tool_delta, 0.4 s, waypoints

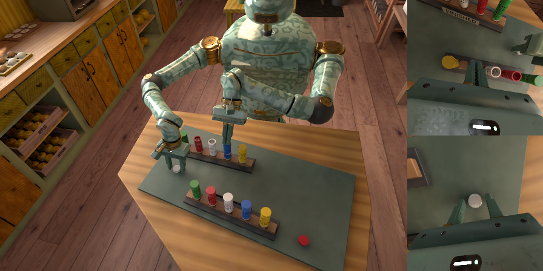R -189 778 554, -6 98 -16, -93 0 36, 46. L 10 675 583, -18 86 -48, -93 0 35, 3. Base. Camera 808, -8 74 67, 99 11 0

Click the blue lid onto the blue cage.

R500500500 L501500500500500500503 B500500500
